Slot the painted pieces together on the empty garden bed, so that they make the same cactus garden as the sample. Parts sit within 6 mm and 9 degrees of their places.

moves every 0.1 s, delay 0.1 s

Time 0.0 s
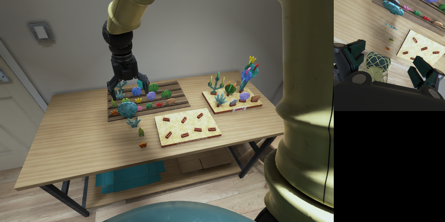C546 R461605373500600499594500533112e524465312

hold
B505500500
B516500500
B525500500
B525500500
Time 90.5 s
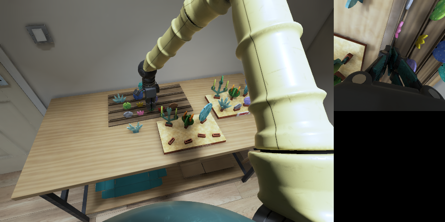C546 R477653410500600500464500593004e544508360

R512464482500482500500
R513467482499482500500
R513469483499482499500
R513470483499481499500
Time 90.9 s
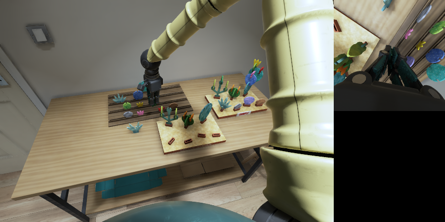C546 R482638402500600500440499580004e557499353

R513469482499480500500
R513471482500481500500
R512473483500483500500
R512474482499483499500e531494487
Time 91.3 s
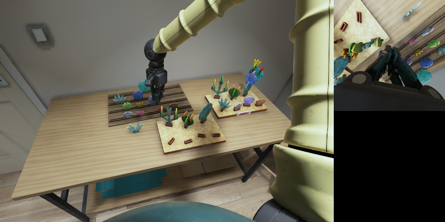C546 R488625395499600501420499560004e570493347

R514474480499482499500
R517477477499482500500
R519483475499483500500
R515500479500486499500
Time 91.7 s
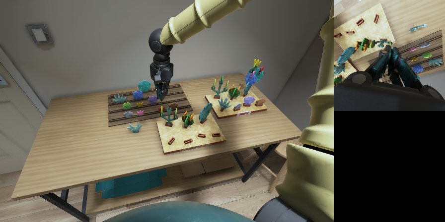C546 R494616386499600500408499540004e585491340

R510516486500488499500
R505523493499490499500
R502521497499493500500
R501513499
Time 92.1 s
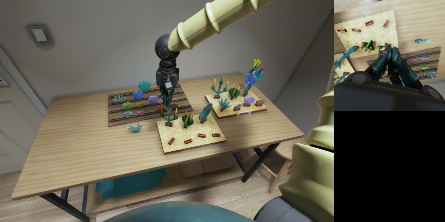C546 R498622381500600499403501523004e587494342

R500506499
hold
hold
hold
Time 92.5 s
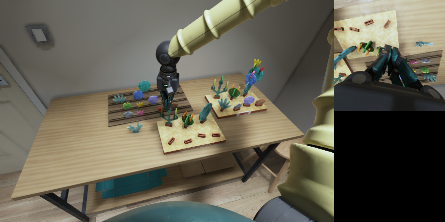C546 R498625381500600499402500522004e587495343

R500500500
hold
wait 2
R501500507
R502501514
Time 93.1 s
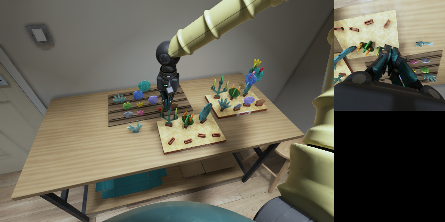C545 R499625383500600499402500522004e587495343

R503505515500499500500e503509507
R503509512e501509507
R501511506501500500500e497506506
R500511501
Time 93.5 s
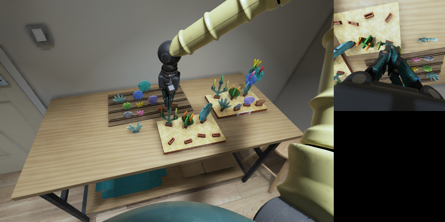C546 R500629387500600499402500521004e587499346

R499509499
R499507500
R500504500
hold
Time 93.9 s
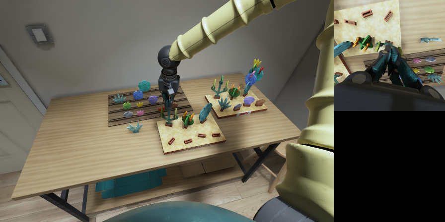C546 R500632387500600500402500521004e585500347

hold
hold
hold
R500504500
R500507500
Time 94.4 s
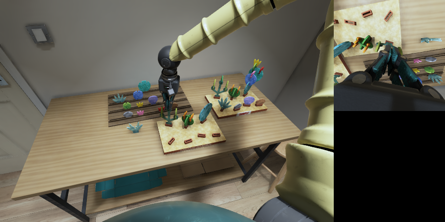C546 R500632387500600500402500521004e585500347

R500506500
hold
hold
R500501499500500500512
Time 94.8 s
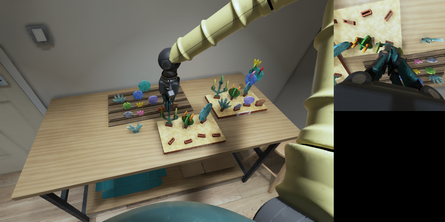C546 R500634387500600500402500521004e585500348

hold
R499500500
R499499500
hold
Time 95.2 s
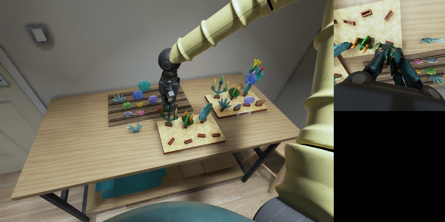C546 R500634387500600500402500521018e585500348

hold
R500496500
R500490500
R499478499
R497469499500502500500
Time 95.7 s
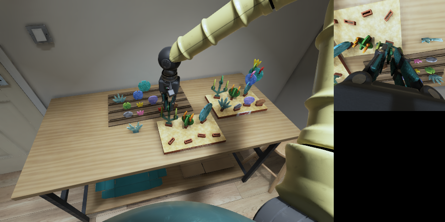C546 R500631387500600500402500521018e586498346

R489474498500506500500
R479487496500510500506e483491499
R471500495500515499500
R469509495500518500510
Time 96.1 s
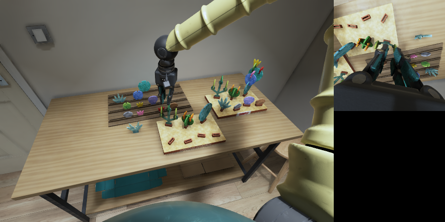C546 R492623386500600500407500536024e579493344

R471513495500519500500
R474513495500519500500
R476514496500518501500
R477514496500517501500
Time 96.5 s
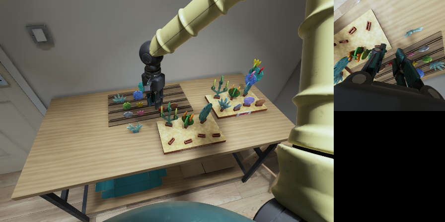C546 R480629384500600500421500561028e562491346

R478514496500518501500
R477515496500519500503
R477515495500518500500e465501502
R477516495500518500500e466502501
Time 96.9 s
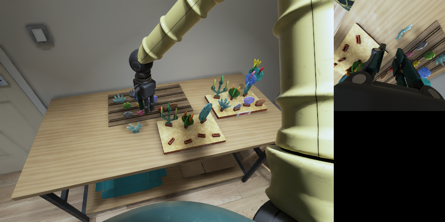C546 R471634382500600499438501578031e546491347

R477516496501518501500e464503500
R476517496501518501500
R475518495500517500500
R476519495500515500500
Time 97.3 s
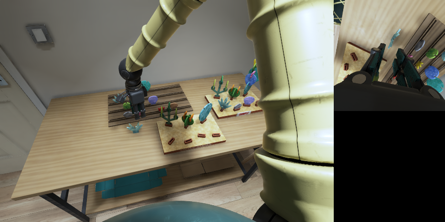C546 R460643380500600500465500594031e529493348

R481516497500512501500
R487513498500508501500
R494508498500504500500
R497505499
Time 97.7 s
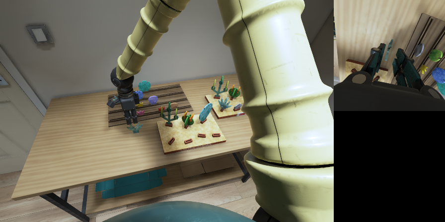C546 R453649379500600499477501597031e520496348

hold
hold
hold
hold
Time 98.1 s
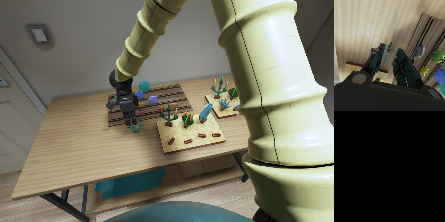C546 R453650379500600500477500597031e519496348

hold
R505505501
R509512502
R508523502
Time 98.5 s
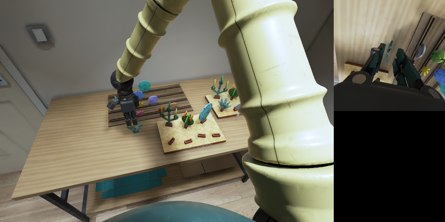C546 R455652380500600500477500597031e519497349

R503531501
R500530500
R500524500
R501517499
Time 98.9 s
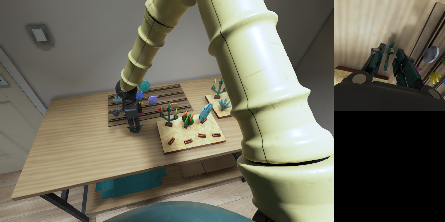C546 R456664380500600499477501597031e514505353

R500511499
hold
hold
R500499499501500500469
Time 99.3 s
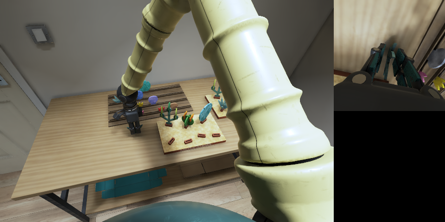C546 R456667380500600500477500597031e512506353

hold
R500500500
hold
hold
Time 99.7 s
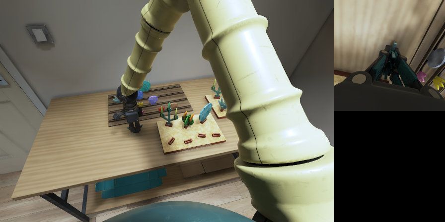C546 R456667380500600500477500597004e512506353

hold
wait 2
R500497500
R500492500
R500487499500502500500
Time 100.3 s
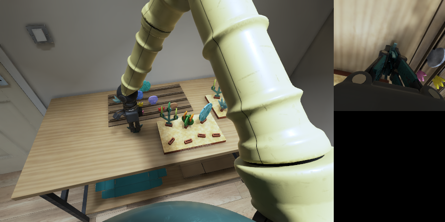C546 R456665380500600500478500597004e512505352

R502483498500504500500
R506482498499509500500
R510483498499515500500
R512486497500518500500
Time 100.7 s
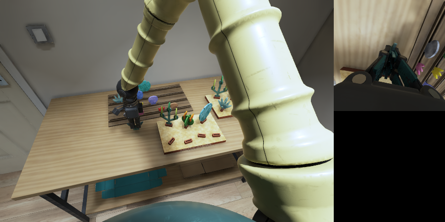C546 R459658379500600500495500600004e515499349

R513488496500518500500
R513490495500518500500
R513492496500518500500
R513493496500518500500
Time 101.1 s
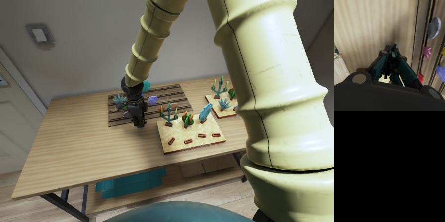C546 R465654377499600500523500597004e515492343

R513493496499518500500
R513494496500518499500
R513495497500517500500
R513496496500517500500
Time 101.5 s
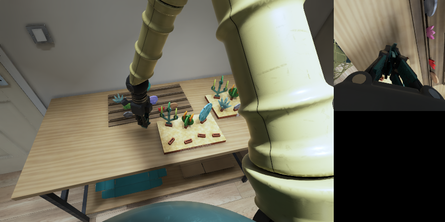C546 R470652376499600500545500589004e515488339

R512495496500518500500
R512495497500518500500e501493493
R512496496499518499500
R512496496499517500500
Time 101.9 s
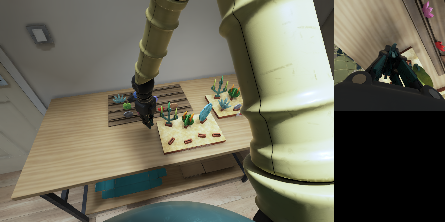C546 R476650374500600500570500571004e515485335

R512496497500517500500
R513496496500518500500
R512497496500518500500
R512497497500518500500
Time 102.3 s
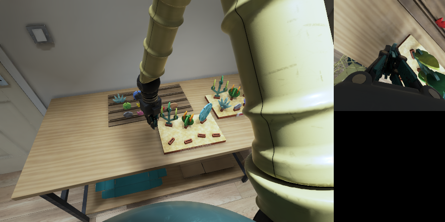C546 R482648372499600500587500550004e515482332

R512497496500518499500
R512496496500517499500
R512497496500517500500
R512498496500518500500
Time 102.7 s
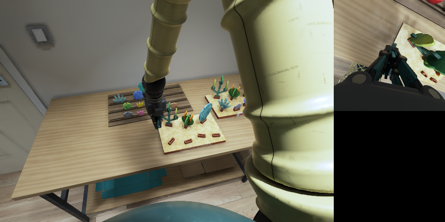C545 R487647371500600500596500528004e514480329

R513498497500518500500
R513497497500517500500
R513498496500517500500
R514499495500518500500
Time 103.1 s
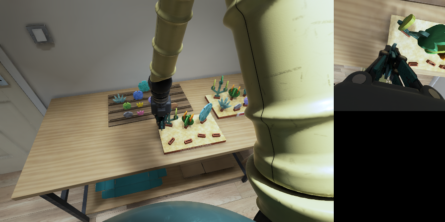C546 R492646369500600500600500501004e513478326

R514500496500518500500
R514501496500518500500
R514501495500518500500
R514503495500518500500
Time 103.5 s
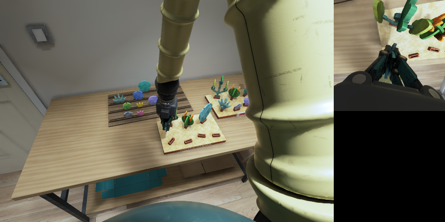C546 R499646367500600500596501474004e513477325

R515505496500517500500
R514509497500517500500
R512511497500517500500
R508513497500515499500
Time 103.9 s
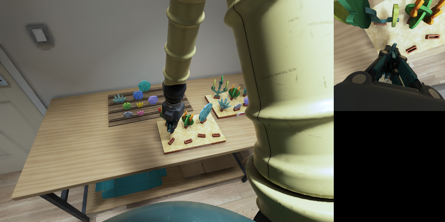C546 R505650366499600500586501449004e513478327

R504513498500512499500
R502510499500507500500
R501506500
hold
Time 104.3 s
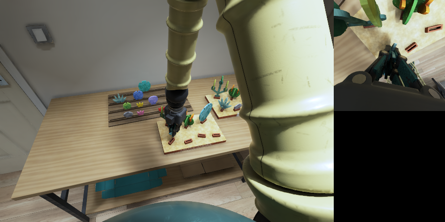C546 R506655365500600500580500439004e512482330

hold
hold
hold
hold
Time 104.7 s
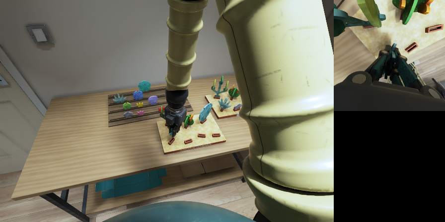C546 R506655366500600500580500440004e512482331

hold
hold
R495501493
R492502488
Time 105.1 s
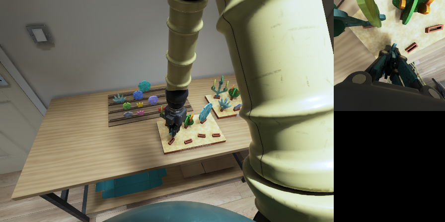C546 R505655364500600500580500440004e511482330

R492506488
R494509492
R497510497
R499508499499500501500
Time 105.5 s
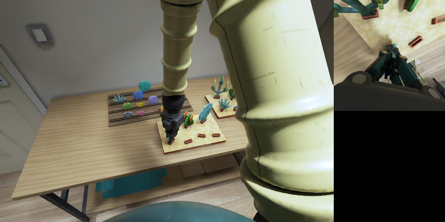C546 R503658361500600500580500440004e509484331

R500505499
hold
hold
hold
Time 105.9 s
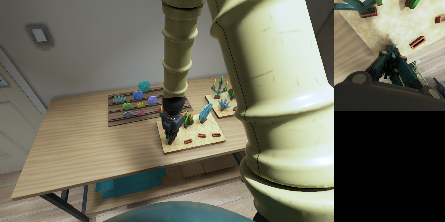C546 R503660361499600500580500440004e510485333

hold
hold
R500505500
R500509500
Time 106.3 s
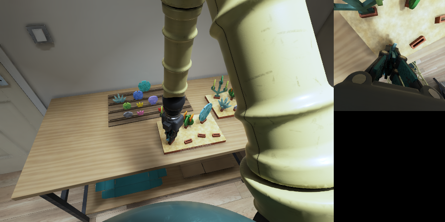C545 R503661361499600500580500440004e510485334

R500507500
hold
hold
R500501499500500500512
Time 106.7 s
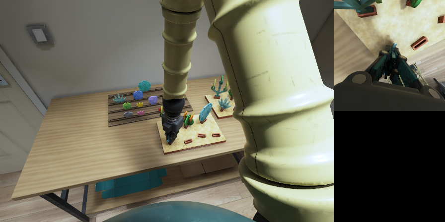C546 R503662361499600500580501440004e510487335

hold
hold
hold
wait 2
R500496500
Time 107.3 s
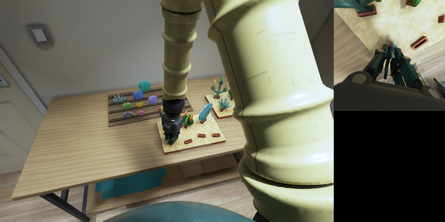C546 R503662361499600500580500440018e510487335

R500490500
R500479500
R499469500
R497459501500501500500
